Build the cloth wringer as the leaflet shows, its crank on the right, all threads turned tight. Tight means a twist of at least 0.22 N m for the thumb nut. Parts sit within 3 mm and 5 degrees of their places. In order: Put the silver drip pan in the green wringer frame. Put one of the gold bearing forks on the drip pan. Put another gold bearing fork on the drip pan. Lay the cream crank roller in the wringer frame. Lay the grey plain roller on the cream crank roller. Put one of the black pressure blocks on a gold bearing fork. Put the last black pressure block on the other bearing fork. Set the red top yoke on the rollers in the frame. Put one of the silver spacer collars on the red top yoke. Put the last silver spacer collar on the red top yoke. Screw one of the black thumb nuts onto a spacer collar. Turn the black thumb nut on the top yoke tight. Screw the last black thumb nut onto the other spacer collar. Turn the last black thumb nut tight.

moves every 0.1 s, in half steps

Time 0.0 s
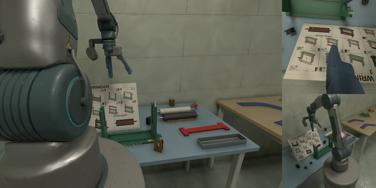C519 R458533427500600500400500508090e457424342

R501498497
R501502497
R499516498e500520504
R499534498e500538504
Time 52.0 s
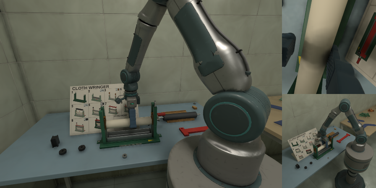C519 R483593412500600500486500599057e521452370

R502500495
R502516495
R502532495
R504540495
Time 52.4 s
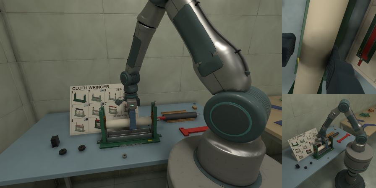C519 R483596411500600500486500599057e519454371

R504536495
R504522495
hold
hold
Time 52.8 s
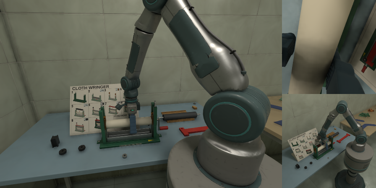C519 R483602411500600500486500599057e516456374

hold
hold
R504498498
R503494501
R502472504
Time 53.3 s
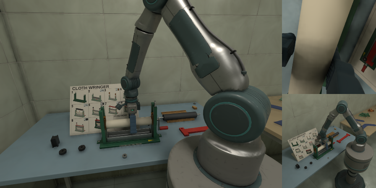C519 R483601412500600500486500599057e517456374

R500442504
R501412502
R502394499500496500507
R501384497500472500500
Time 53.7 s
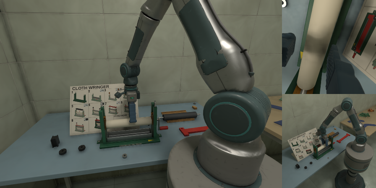C519 R483583412499600501483499599059e524449366

R499382498500446500500
R499382498500428500500
R503384501500422500500
R518394513499420498500
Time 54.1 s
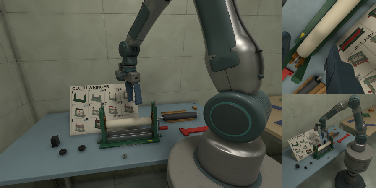C519 R483559413499600501438499578064e534441355

R537410528499422498500
R558458549499422498500
R574506562500422500500
R581540568500422500500
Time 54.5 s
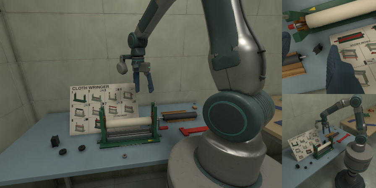C519 R495554423499600500406499534064e540440354

R583546567500422500500
R584550564502422499500
R584550564502422499500
R587550558502422499500
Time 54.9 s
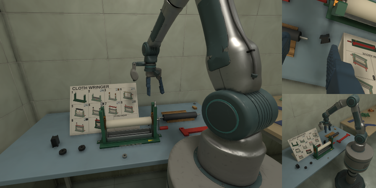C519 R511564437499600499402499479064e542443365

R591550551502422499500
R597552541502422499500
R600552530502422499500
R604550521504422498500
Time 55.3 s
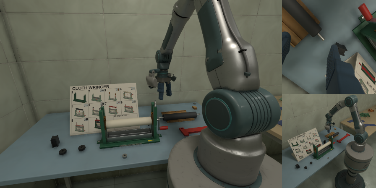C519 R528573445499600499424499436064e547447375

R607550513504422498500
R608550510502422499500
R606550511502424499500
R604548512501424497500
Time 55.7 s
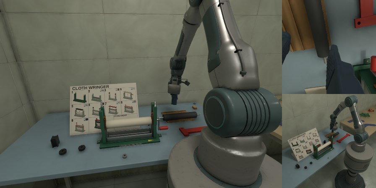C519 R552585448499600500475500403064e555451382

R600546508501428497500
R581538507502440499500
R559526505502458499500
R530514502501478497500
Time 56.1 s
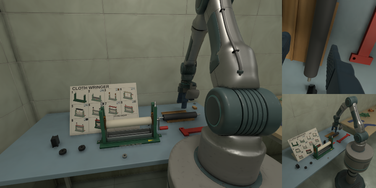C519 R567592450499600500513500401064e563455388

R511504499501492497500
hold
hold
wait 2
R497498499
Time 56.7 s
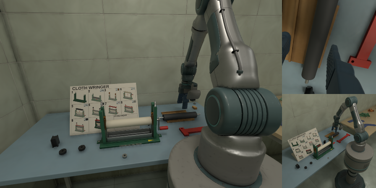C519 R567592450500600500515500401064e563455389

hold
hold
hold
R490522498
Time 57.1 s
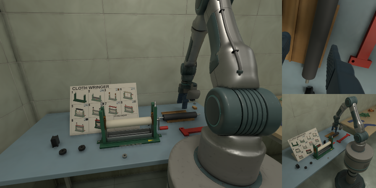C519 R567592450500600500514500401064e563455389

R483548498
R483562498
R492558498
R496550497
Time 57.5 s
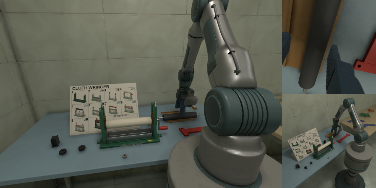C519 R564603450500600499515499401064e562461396

R499544498
R499538503
R500534504
R500520504
